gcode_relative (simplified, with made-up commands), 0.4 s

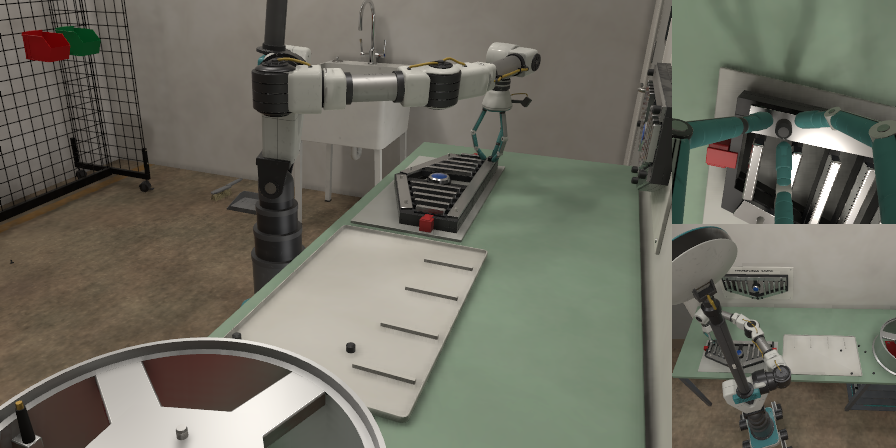R 619 201 59, -1 2 -100, -57 -82 -1, 24, tips 0 -18 199, 16 9 199, -16 9 199. Base. Camera 349 -1563 611, -10 91 -41, 99 11 0

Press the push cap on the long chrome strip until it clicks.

G91 G1 X0.1 Y-0.2 Z17.4 A-0.8 B-1.0 C0.0 S17.6
M100 (thumb) 0.0 4.7 0.1
M100 (index) -3.6 -2.1 0.1
M100 (middle) 4.3 -2.3 0.0
